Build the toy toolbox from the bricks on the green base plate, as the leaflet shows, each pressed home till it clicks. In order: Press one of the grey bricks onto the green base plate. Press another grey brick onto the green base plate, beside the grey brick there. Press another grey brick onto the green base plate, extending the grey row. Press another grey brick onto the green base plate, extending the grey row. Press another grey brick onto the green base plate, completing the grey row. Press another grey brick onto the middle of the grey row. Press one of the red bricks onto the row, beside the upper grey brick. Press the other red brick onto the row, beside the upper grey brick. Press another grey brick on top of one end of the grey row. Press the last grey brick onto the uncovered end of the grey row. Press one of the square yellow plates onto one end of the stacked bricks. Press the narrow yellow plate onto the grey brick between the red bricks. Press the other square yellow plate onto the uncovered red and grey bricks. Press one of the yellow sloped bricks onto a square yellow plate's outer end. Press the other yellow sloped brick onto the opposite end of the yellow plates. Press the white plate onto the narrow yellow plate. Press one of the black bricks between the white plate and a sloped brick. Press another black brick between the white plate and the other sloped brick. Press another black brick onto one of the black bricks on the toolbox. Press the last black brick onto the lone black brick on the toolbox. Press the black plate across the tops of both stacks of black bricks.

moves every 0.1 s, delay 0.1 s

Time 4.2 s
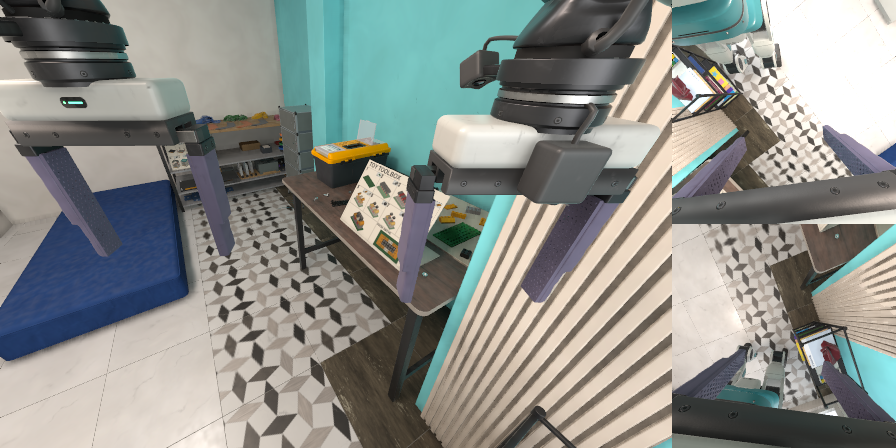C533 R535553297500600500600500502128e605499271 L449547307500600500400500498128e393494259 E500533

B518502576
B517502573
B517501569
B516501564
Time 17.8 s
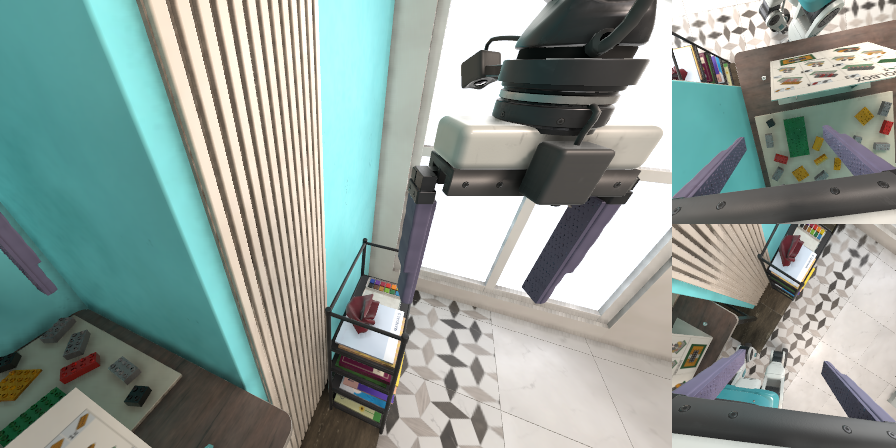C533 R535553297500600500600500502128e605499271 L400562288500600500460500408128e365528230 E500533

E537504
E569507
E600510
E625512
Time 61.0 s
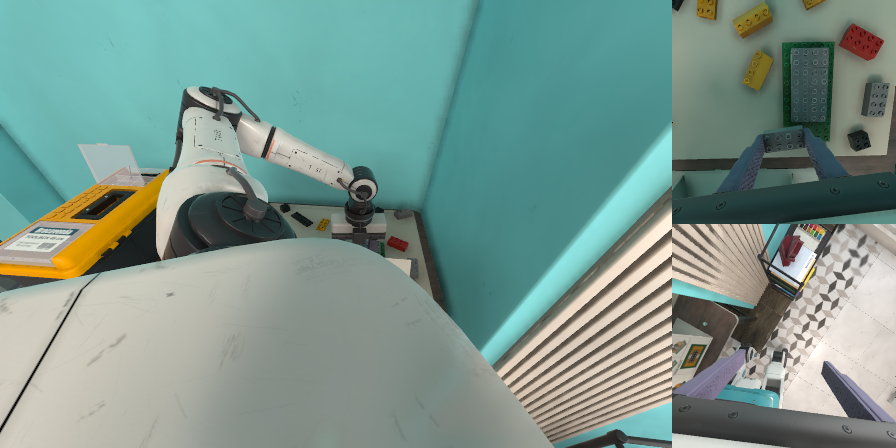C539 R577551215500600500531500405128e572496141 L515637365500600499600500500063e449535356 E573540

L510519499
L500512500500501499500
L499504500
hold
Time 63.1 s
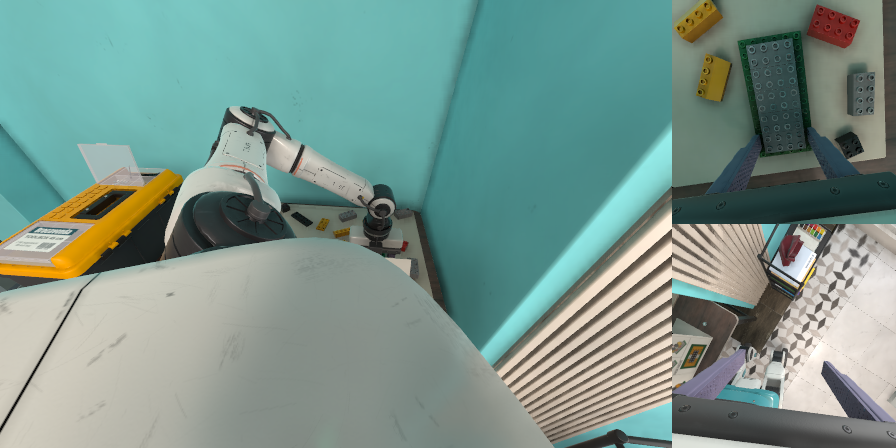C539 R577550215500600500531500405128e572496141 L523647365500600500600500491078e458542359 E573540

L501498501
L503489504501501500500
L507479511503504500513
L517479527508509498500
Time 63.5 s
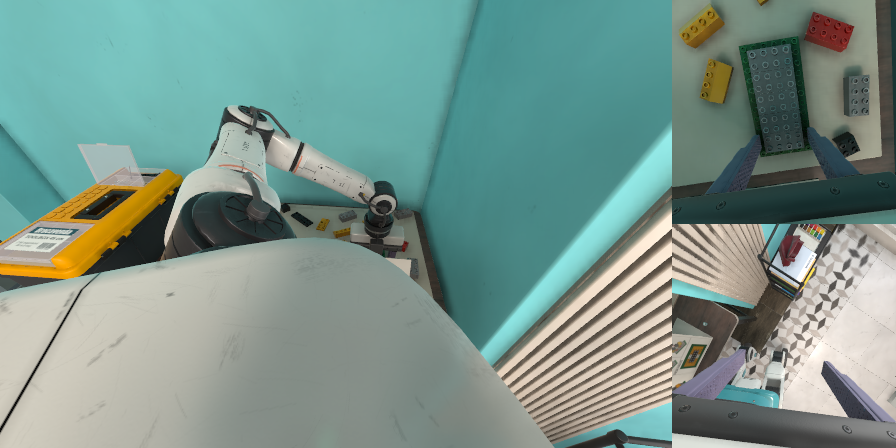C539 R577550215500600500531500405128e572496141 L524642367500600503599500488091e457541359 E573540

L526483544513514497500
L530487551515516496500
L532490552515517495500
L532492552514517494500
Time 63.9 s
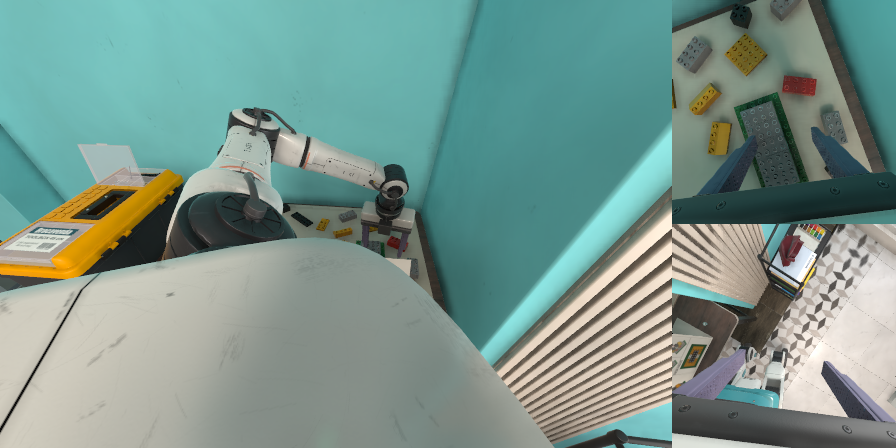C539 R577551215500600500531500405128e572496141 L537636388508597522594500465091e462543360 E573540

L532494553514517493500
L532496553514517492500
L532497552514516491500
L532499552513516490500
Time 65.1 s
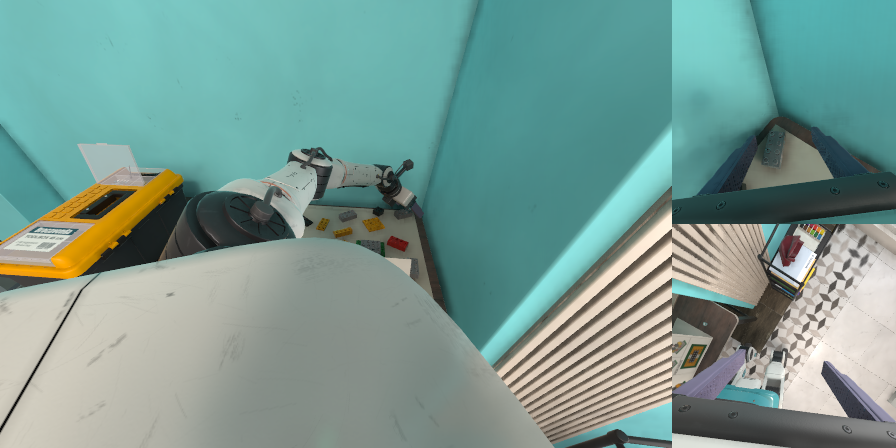C540 R577550215500600500531500405128e572496141 L567639440555573541560500420091e486562358 E573540

L500501501501500499500
hold
hold
L500505501
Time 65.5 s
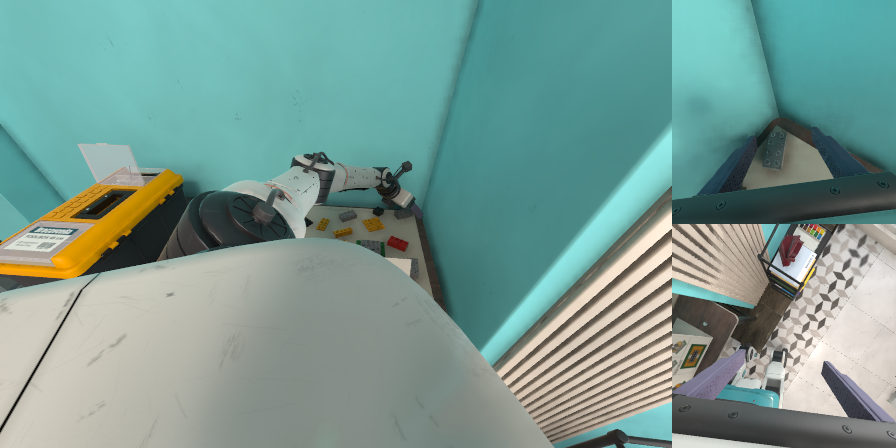C539 R577550215500600500531500405128e572496141 L567640440556572541560500420091e486562358 E573540

L500510501
L500513501
L500512500
L500509500
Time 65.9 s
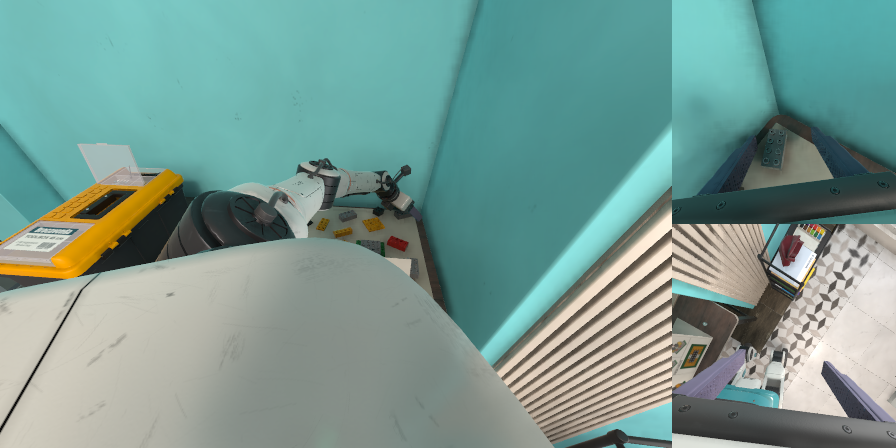C539 R577550215500600500531500405128e572496141 L567644441556572541559500420091e488565357 E573540

L500505500
hold
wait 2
L500500500500500500460
L500500500500500500460
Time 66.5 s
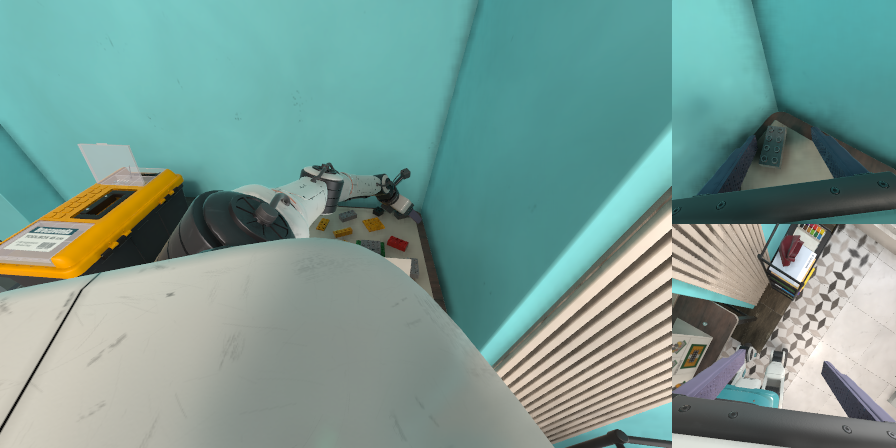C539 R577550215500600500531500405128e572496141 L567646440556572541559500420091e490567356 E573540

L500500500500500500460
hold
L500500500500500500460
L500500500500500500460
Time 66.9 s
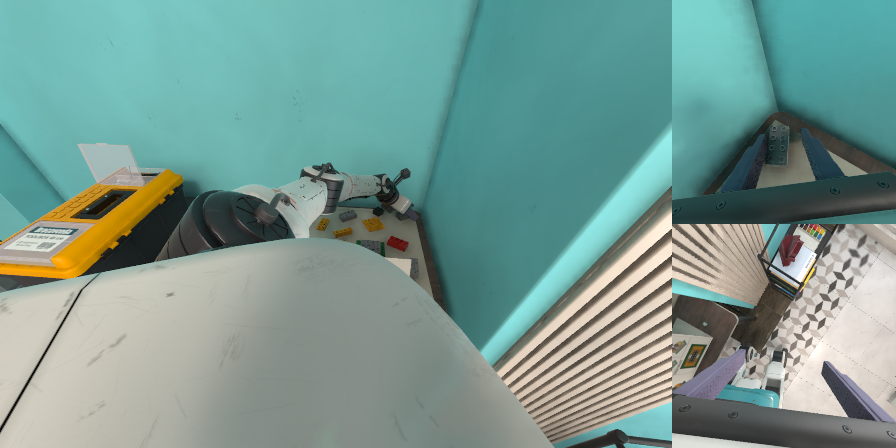C539 R577550215500600500531500405128e572496141 L567646440556572541560500420051e490567356 E573540

L500500500500500500460
L500500500500500500460
L500500500500500500468
hold
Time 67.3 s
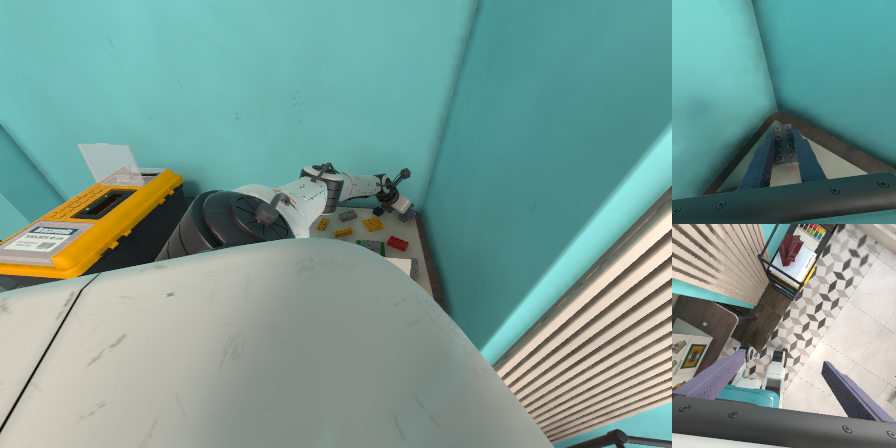C539 R577550215500600500531500405128e572496141 L567646441556572541560500420030e490567356 E573540

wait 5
L495491494500502500500
L489482486500506500500
L480480473500511500500
L474483460499514500500
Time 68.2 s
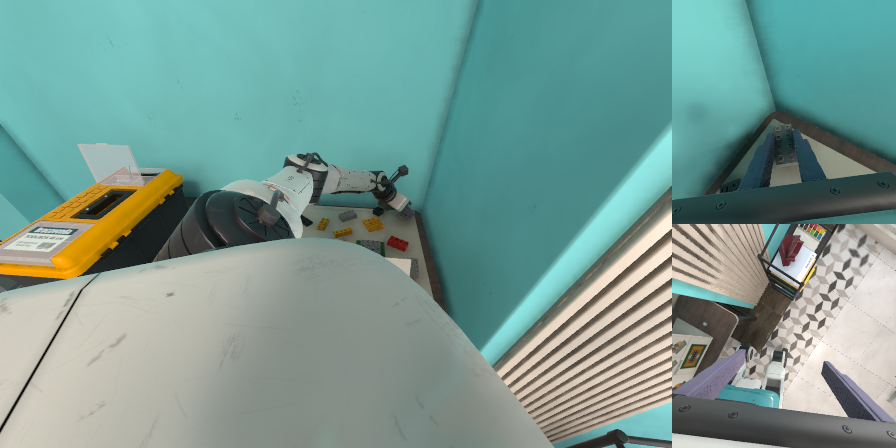C539 R577550215500600500531500405128e572496141 L562640434559572537552500415030e476559359 E573540

L470485455499516500500
L470487454500517500500
L472490457500516500500
L475492461499514500500
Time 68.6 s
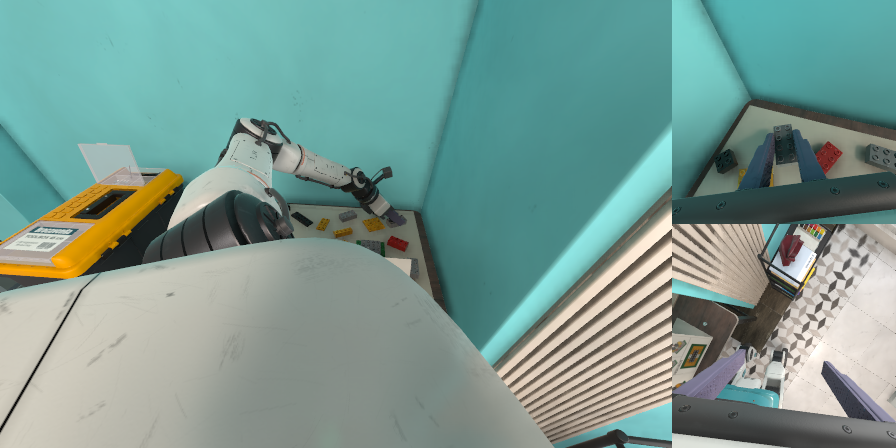C539 R577550215500600500531500405128e572496141 L550635416565572524534501406030e460547360 E573540

L475494462499514500500
L471495457500516500500
L468496453500517499500e478479491
L466500452499517500500
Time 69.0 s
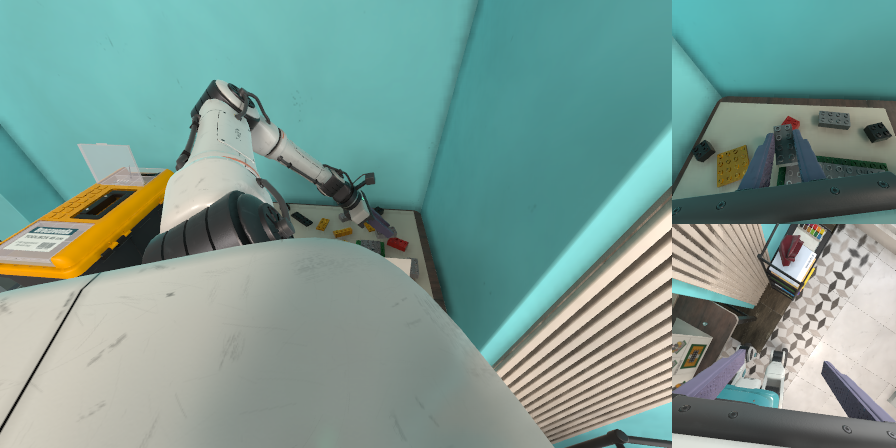C539 R577550215500600500531500405128e572496141 L536632395569572507509501400030e450530356 E573540

L470505456499516500500
L479511470499512500500
L489512484500507500500
L496507493
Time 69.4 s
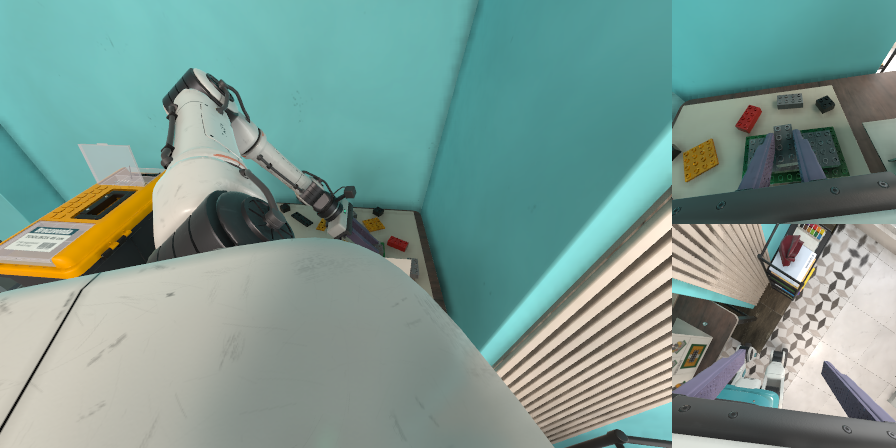C539 R577550215500600500531500405128e572496141 L527636381569572494491500400030e445528354 E573540

L499502498
hold
hold
L501502500
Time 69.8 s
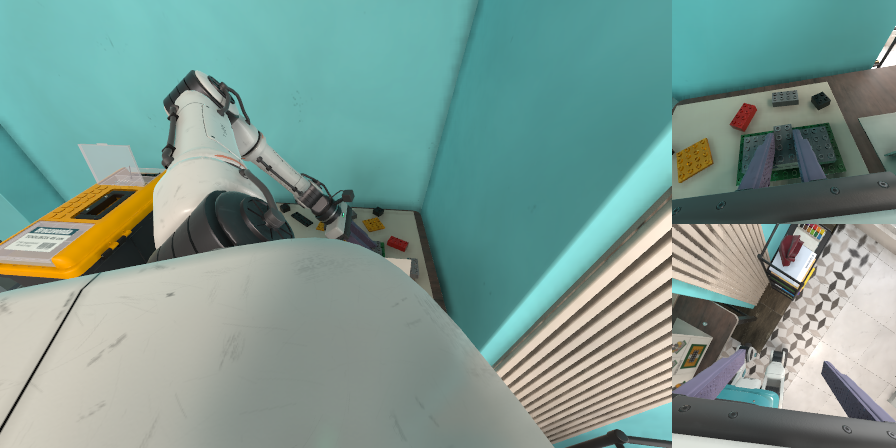C539 R577550215500600500531500405128e572496141 L527637381569572494491500400030e445528354 E573540

L501504500
L500505500500501500500
L500505500
L500506500500500500500
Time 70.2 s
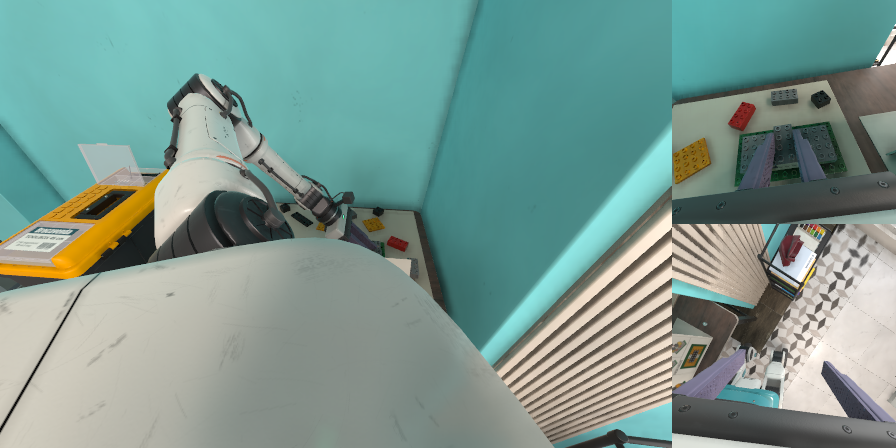C539 R577550215500600500531500405128e572496141 L527638380569572493490500401030e446530355 E573540

L500507500
L500510500
L501512499
L501513499
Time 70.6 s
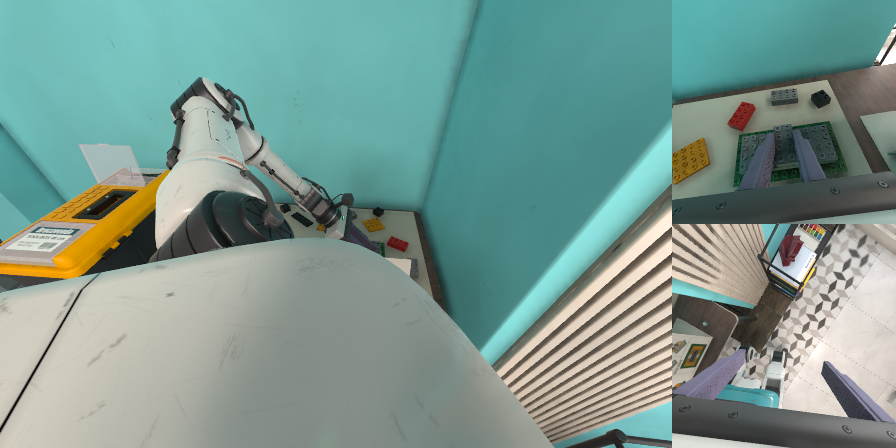C539 R577551215500600500531500405128e573496142 L527640381570571494490501400030e447531356 E573540

hold
hold
L500505500500500501510
L499501500500500501515
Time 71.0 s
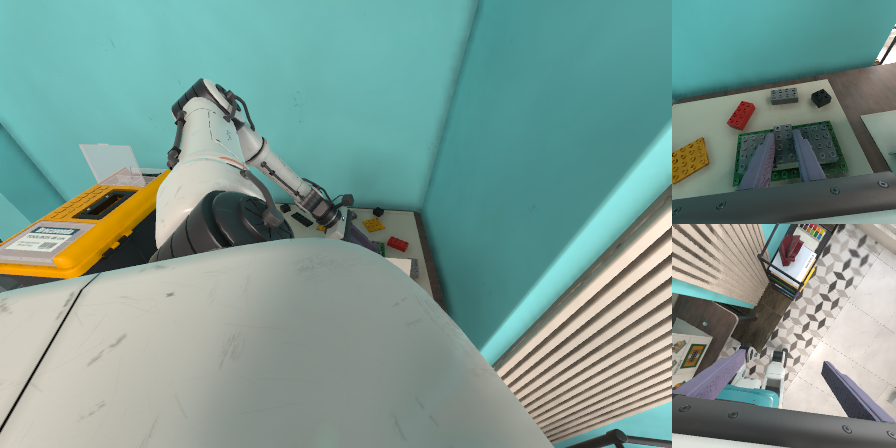C539 R577551215500600500531500405128e573496141 L527639381570571494490501400030e447531355 E573540

hold
L500500500
L500500500
L500498500500500501532
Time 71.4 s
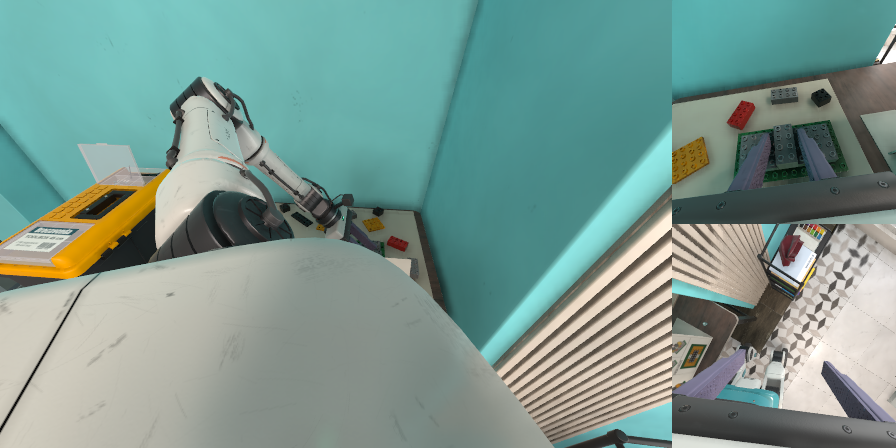C539 R577550215500600500531500405128e572496141 L527640380569572494490500400045e446531355 E573540

L501490501500502501500
L502483502500506502500
L507486504501515505500
L511492508502524508500
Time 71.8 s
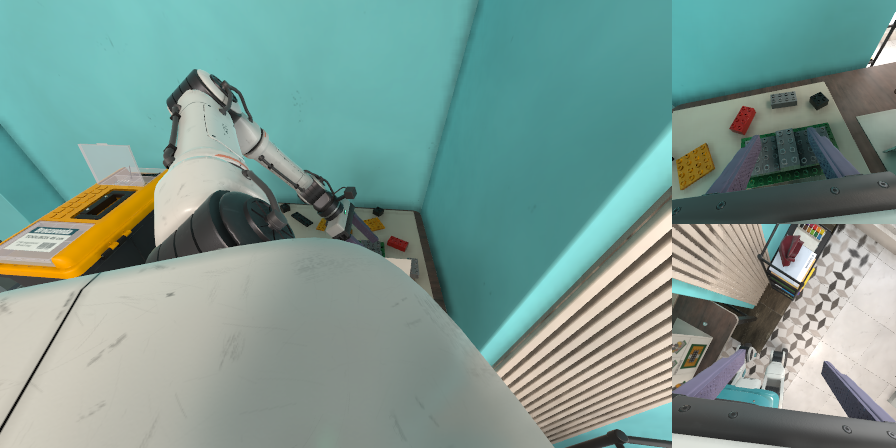C539 R577550215500600500531500405128e572496141 L528634382565575486478501402077e448528355 E573540

L512498510503527510500
L511500510505527510500
L510500510507527509500
L510500511507527508500
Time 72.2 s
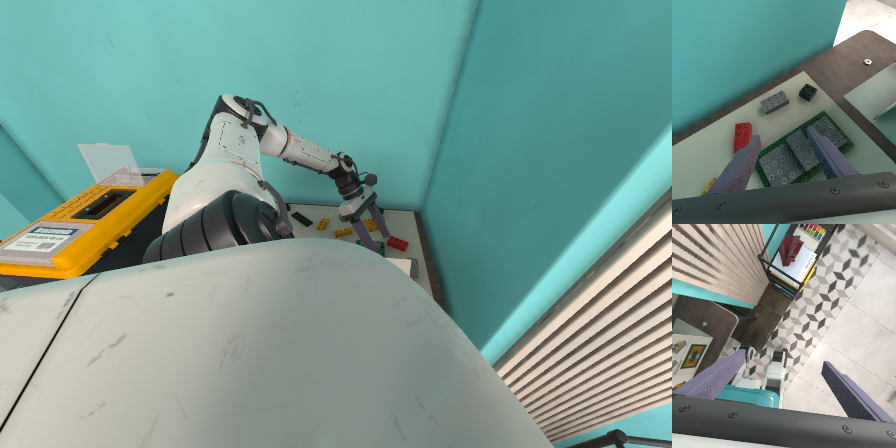C540 R577550215500600500531500405128e572496141 L533633385547583469445500417077e455537359 E573540

L511502511508527508500
L512503511509527507500
L512502510509527506500
L511503510510527505500
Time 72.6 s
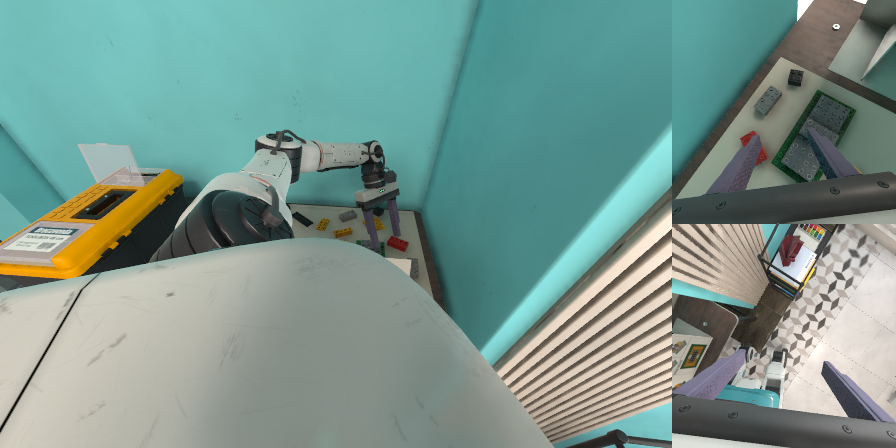C539 R577550215500600500531500405128e572496141 L538634391520592465413500450077e475555360 E573540

L511504510511528504500
L511504510511528503500
L512504511511527502500
L512505511511527501500
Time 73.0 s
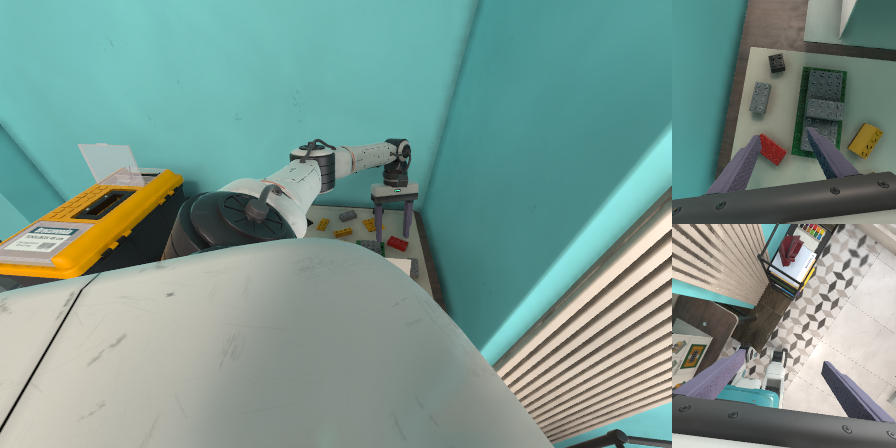C539 R577550215500600500531500405128e572496141 L543635395503597475400500491077e490558359 E573540

L511507510511527500500
L510508509511527498500
L510509508510527497500
L508510508509526497500
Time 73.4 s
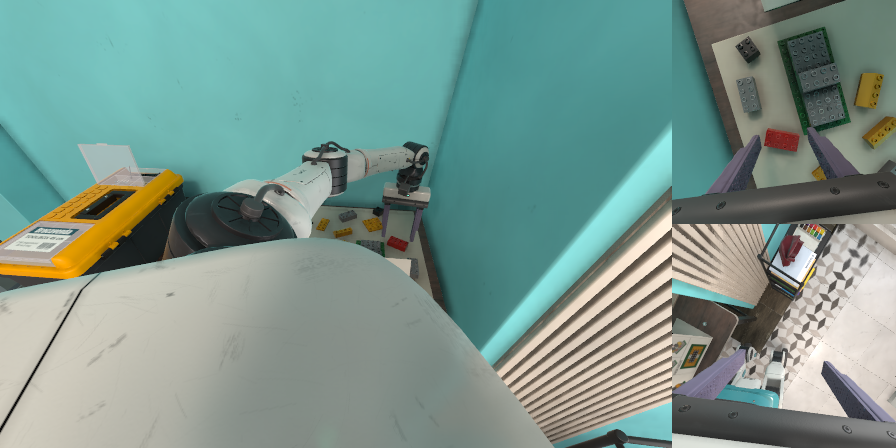C539 R577550215500600500531500405128e572496141 L548639400497600492406500533077e493558358 E573540

L506508505507520497500
L503506503505512497500
L501503501502506498500
hold
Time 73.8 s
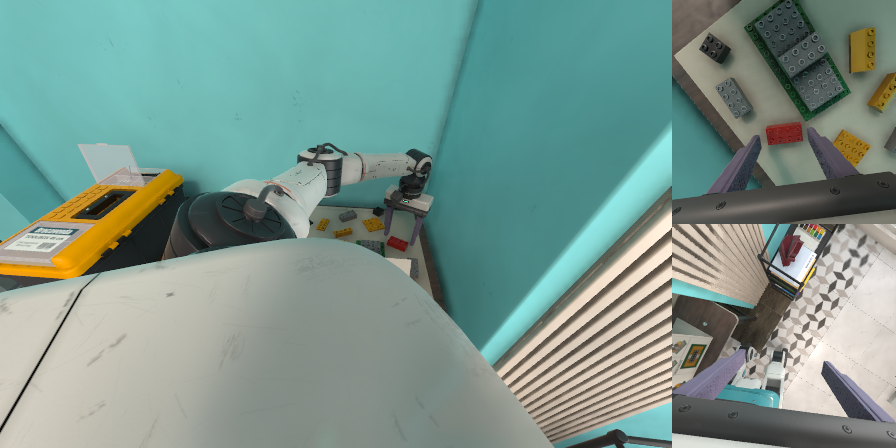C539 R577550215500600500531500405128e572496141 L550642401500600500415500552077e490559358 E573540

hold
L500507500500500500500
L499513500
L499514499
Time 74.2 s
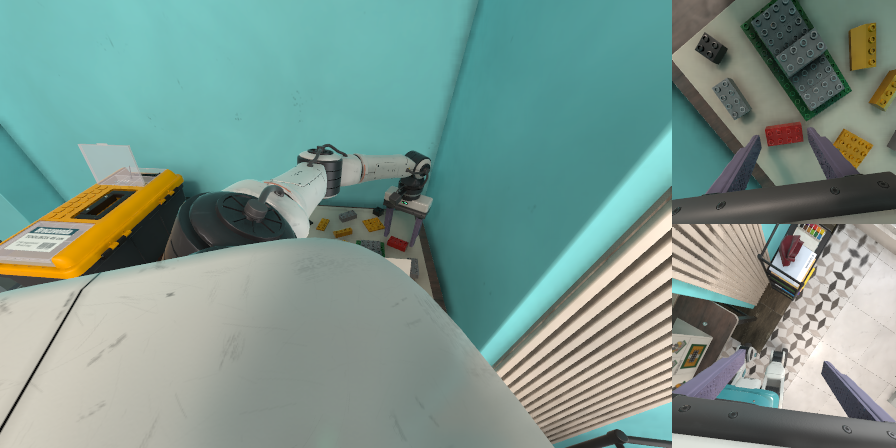C539 R577550215500600500531500405128e572496141 L550644401500600500415500553077e490560358 E573540

L499512500500500500460
L500508500500500500460
L501504500500500500460
L500501500500500500460
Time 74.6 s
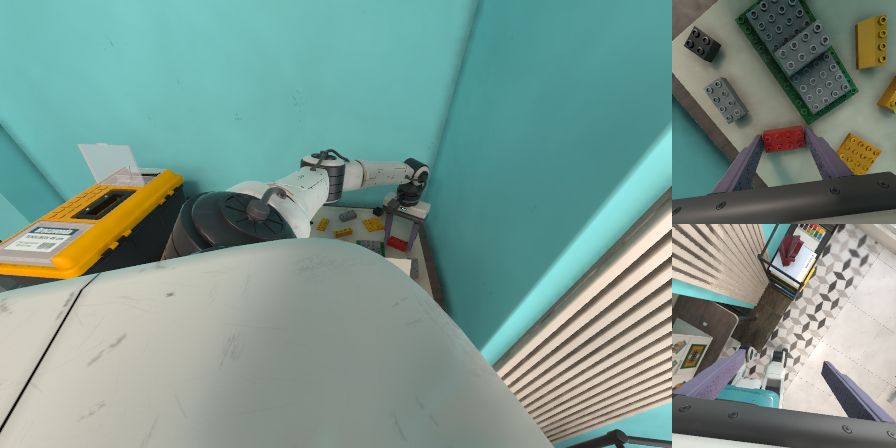C539 R577550215500600500531500405128e572496141 L550648401500600500415500553063e492561358 E573540

L500501500500500500490
L500501500500500500490
L500501500500500500490
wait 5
L498487499500499500500
L493474497500496500500
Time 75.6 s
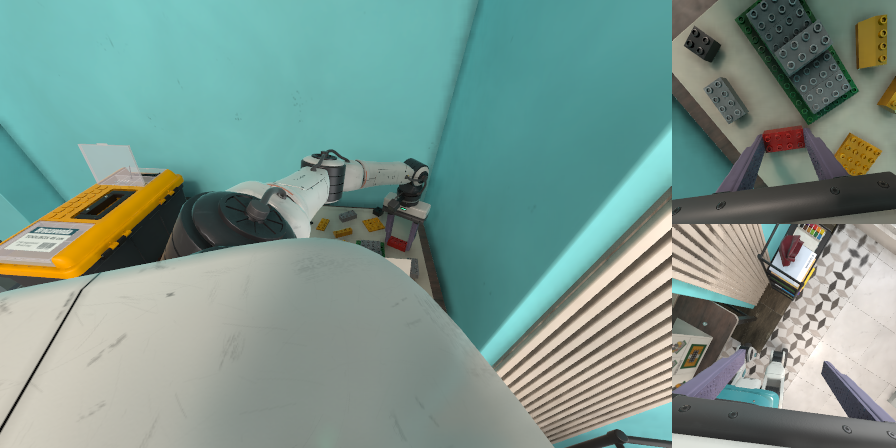C540 R577550215500600500531500405128e572496141 L549646401500600500415500553063e490560358 E573540

L476470490500486500500
L459474481500476500500
L449481477499472500500
L450490477498473500500
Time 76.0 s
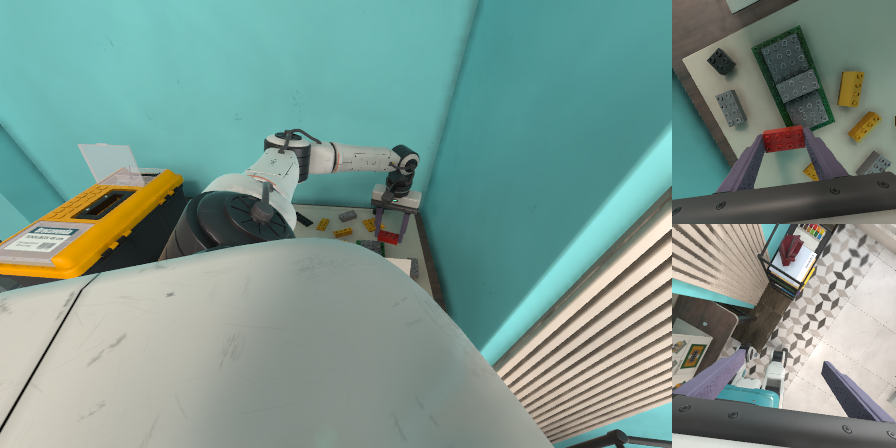C539 R577550215500600500531500405128e573496141 L534635394500600501403500524063e468549361 E573540

L469505485499483500500
L489516495499494500500
L498514499
hold
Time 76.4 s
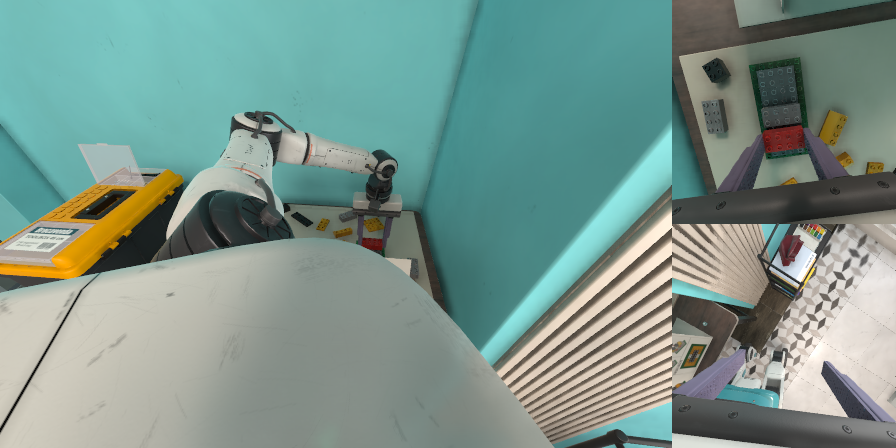C540 R577550215500600500531500405128e572496141 L525638389500600500400500509063e461544360 E573540

L500500500
hold
hold
hold
L500502498
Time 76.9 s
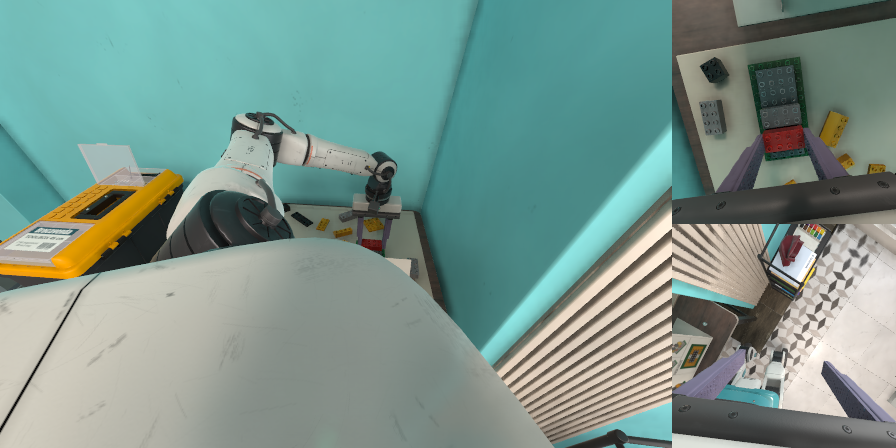C540 R577550215500600500531500405128e572496141 L525639390500600500400500509063e462544360 E573540

L499504497499500500500
L499505498
L500505499
L500507499
